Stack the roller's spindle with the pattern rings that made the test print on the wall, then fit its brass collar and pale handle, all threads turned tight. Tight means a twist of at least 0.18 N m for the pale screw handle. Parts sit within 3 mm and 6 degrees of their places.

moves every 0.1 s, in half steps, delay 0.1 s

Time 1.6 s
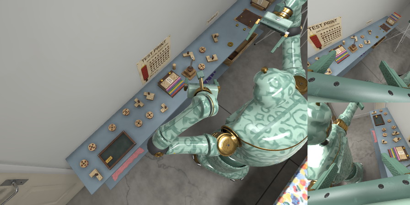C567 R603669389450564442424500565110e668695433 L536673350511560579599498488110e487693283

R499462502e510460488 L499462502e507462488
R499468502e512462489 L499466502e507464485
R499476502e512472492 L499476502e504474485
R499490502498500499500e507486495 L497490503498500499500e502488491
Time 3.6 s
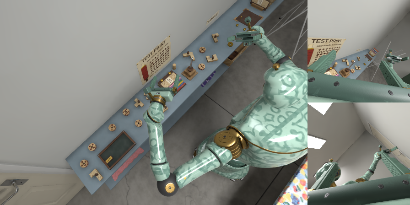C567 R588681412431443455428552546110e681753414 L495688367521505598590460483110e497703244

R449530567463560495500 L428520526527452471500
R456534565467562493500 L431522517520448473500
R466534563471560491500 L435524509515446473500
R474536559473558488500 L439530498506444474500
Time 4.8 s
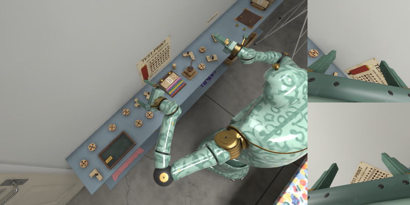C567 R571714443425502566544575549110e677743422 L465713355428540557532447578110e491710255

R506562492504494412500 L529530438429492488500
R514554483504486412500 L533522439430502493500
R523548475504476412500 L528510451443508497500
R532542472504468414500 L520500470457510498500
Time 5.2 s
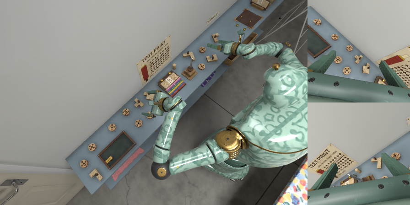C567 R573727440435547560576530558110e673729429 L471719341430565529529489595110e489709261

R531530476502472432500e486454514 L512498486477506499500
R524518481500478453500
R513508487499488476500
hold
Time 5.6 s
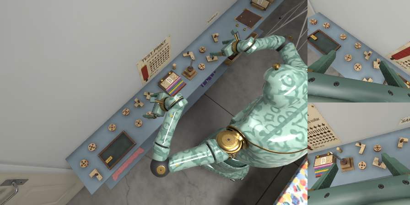C567 R578731437448568552570500571110e671721431 L472720340431568524531499595110e489708263

hold
R500500500
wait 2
L503498500
hold
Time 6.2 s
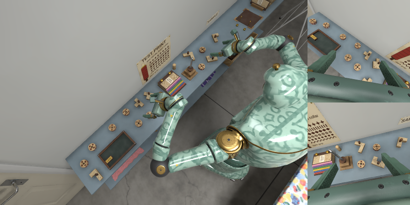C567 R578732437448568552571500571110e671721431 L472719340431568524531498595110e489708263

L501498498
hold
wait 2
B501502500
B505508500
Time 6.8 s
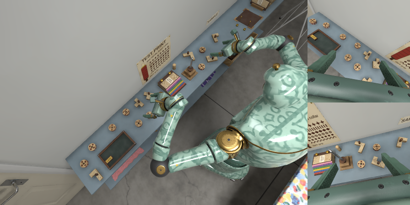C567 R578732437448568552571500571110e671721431 L472719340431568524531498595110e488708263

B510516499
B515524499
B519531499
B522535498
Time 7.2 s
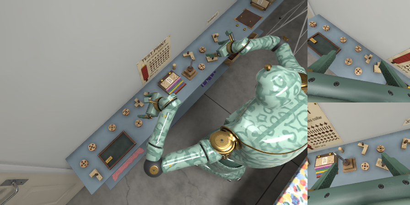C567 R567732436448568552571500571110e659721430 L461719339431568524531498595110e477708262

B524537498
B524538498
B523537499
B521534499
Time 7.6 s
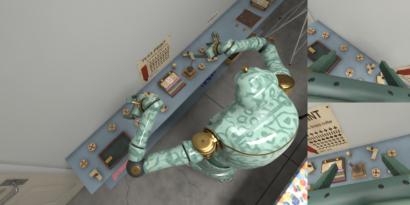C567 R548732435448568552571500570110e641721429 L441719339431568524532498595110e457708262

B517528499
B513521499
B508513499
hold
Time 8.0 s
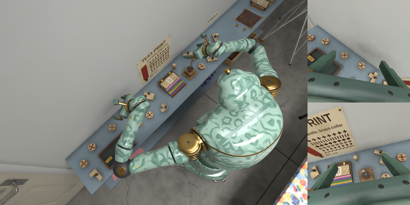C567 R537732435449568552571500570110e630721428 L429719339431569525532498595110e445708262

hold
R507498498500500500460
R514492486500500500460
R525488477500500500468
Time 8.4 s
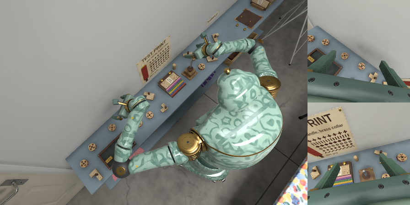C567 R539731433448568552571500570070e631720428 L430719339431568525532498595110e445708262

R543492489500504500500
R552502512500508500500
R533522551502514501500
R510540584502518501500
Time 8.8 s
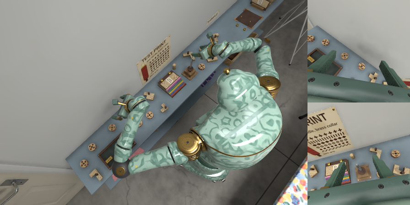C567 R547732437451567556576500566067e639720426 L430719339431568525532498595110e445708262

R506552596502522501500
R517558592503524500500
R537566581503524500500
R553570568504526501500
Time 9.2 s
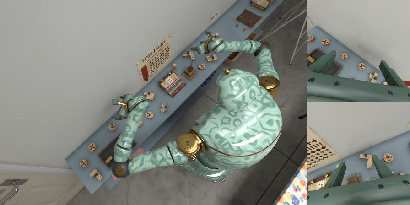C567 R551745457462567564586500552067e643726424 L430719339431568525532498595110e445708262

R562574560504526501500
R565574557503524503500
R564574554503522503500
R560574553502522501500
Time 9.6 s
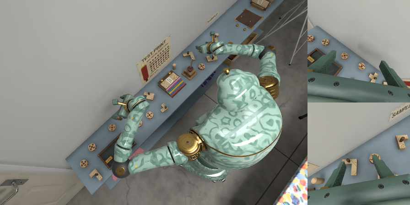C567 R564762469473565571594500535067e651730419 L430719339431568525532498595110e445708262

R549578551503518500500
R534576547503514500500
R517560533
R502540520
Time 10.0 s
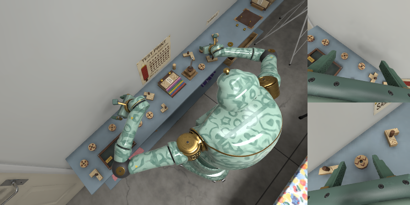C567 R572777479480564574597500525067e652734417 L430719339431568525532498595110e445708262

R498520509
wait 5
R498498499
hold
hold
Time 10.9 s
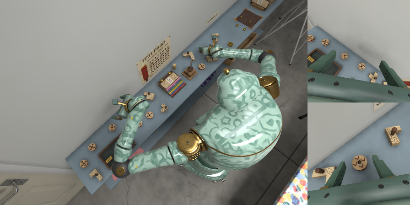C567 R571780481480564574597500525067e651736417 L430719339431568525532498595110e445708262

hold
R498514506
R494532513
R493542518
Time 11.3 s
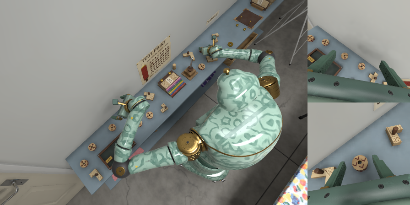C567 R570784482480564574597500525067e649737417 L430719339431568525532498595110e445708262

R496542517
R496536515
R497526510
R499514504
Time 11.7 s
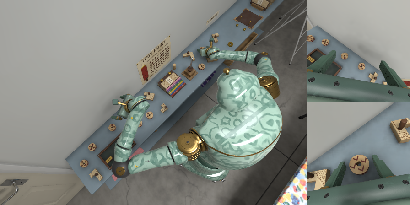C567 R569792485480564574597500525067e646740417 L430719339431568525532498595110e445708262

R502504501
hold
hold
R500498500500500500475
hold
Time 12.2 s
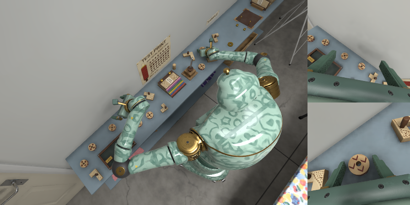C567 R569792486480564574597500525067e646741417 L430719339431568525532498595110e445708262

hold
hold
R501490496
R503474487
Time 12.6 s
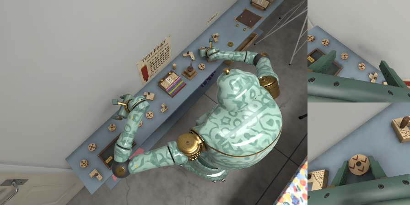C567 R569792486480564574597500525049e646740417 L430719339431568525532498595110e445708262

R499452476
R492432462500498500500
R482420453500494500500
R471416447500492500500
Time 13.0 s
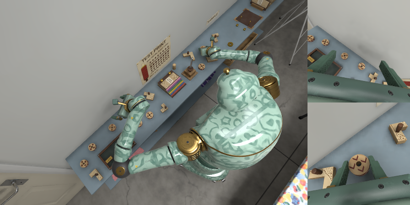C567 R568780479479564574596500527049e649736417 L430719339431568525532498595110e445708262

R465416445500492500500
R461416444498490499500
R458418444498490499500
R458418444500490500500
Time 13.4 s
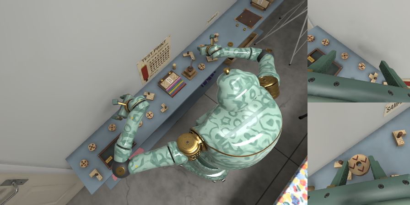C567 R561762467474564572594500533049e646733420 L430719339431568525532498595110e445708262

R456420440500490500500
R453426435500490500500
R452434433500490500500
R452444433500492500500
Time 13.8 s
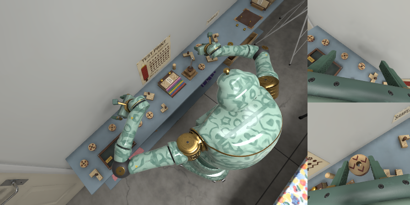C567 R552746454469564570592500540049e636730424 L430719339431568525532498595110e445708262

R458456441500494500500
R471470457
R482484475
hold
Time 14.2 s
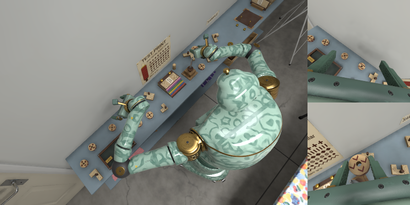C567 R544738443467564569590500543049e626728427 L430719339431568525532498595110e445708262

hold
hold
hold
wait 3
R497500485
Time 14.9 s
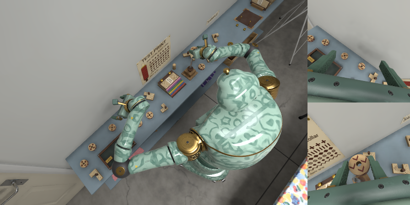C567 R543737443467564569590500543049e626728427 L430719339431568525532498595110e445708262

R492500472
R489500467
R489502467
R492506475
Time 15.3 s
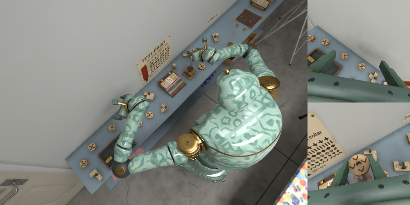C567 R541738437466564569590500543049e621728427 L430719339431568525532498595110e445708262

R497510485497498500500
R500516494
R501522498500500500500
R501526498
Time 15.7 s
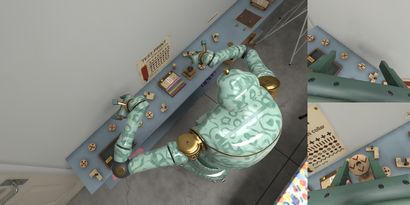C567 R541741434466565568590501544049e621730426 L430719339431568525532498595110e445708262

R501528498
R501540498
R500552500
R500562500
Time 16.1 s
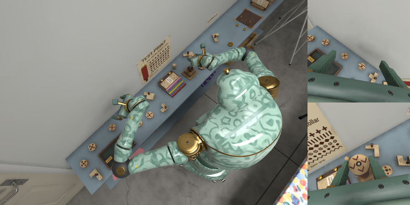C567 R541749434466564569590501544049e623735424 L430719339431568525532498595110e445708262

R501568498
R501570498
R501570498
R501560498
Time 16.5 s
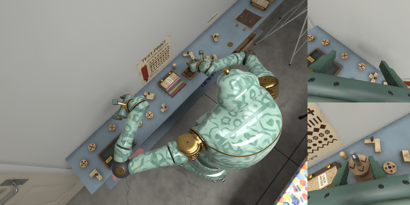C567 R540764434466564569590501544049e627741421 L430719339431568525532498595110e445708262

R501548498
R501532498
R501520498
hold
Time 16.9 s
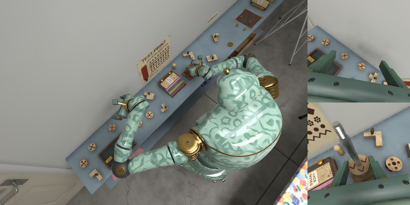C567 R540773434466564569590501544049e628744419 L430719339431568525532498595110e445708262

hold
hold
R500500500500500500518
hold
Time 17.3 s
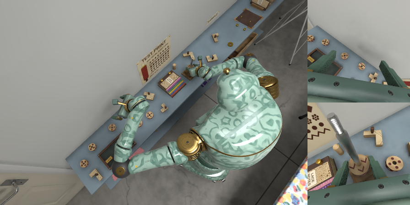C567 R540774434466564568590501544060e628744419 L430719339431568525532498595110e445708262

hold
R501498498
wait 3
R508492484
R518486466
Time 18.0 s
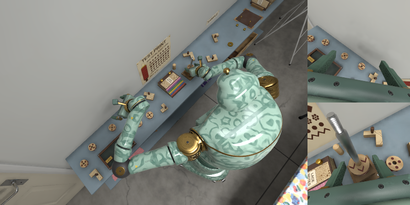C567 R541774433466564568590501544067e628744419 L430719339431568525532498595110e445708262

R534480450500496500500
R550480450500490500500
R556502495500480500500
R558528543500474500500
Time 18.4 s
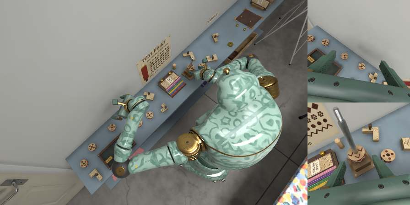C567 R549770424462564566587501549067e639742418 L430719339431568525532498595110e445708262

R566528561500470500500
R572516558500468500500
R567508548500472500500
R552508541502480501500
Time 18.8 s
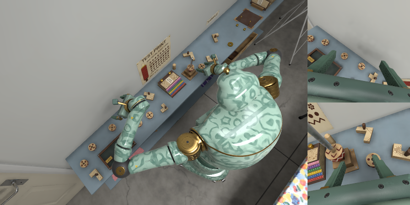C567 R563776437449565557574501567067e665725413 L430719339431568525532498595110e445708262

R524518528500490500500
R501526517
R495520506
hold
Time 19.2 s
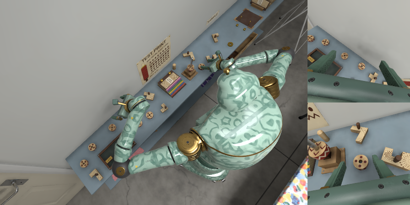C567 R567780442445565553570500572067e667723412 L430719339431568525532498595110e445708262

hold
hold
R493514505
R488532511
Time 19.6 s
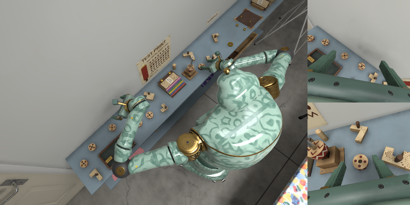C567 R567781442445565553570501572067e667724412 L430719339431568525532498595110e445708262

R487538513
R487538513502498501500
R489534509
R491526508
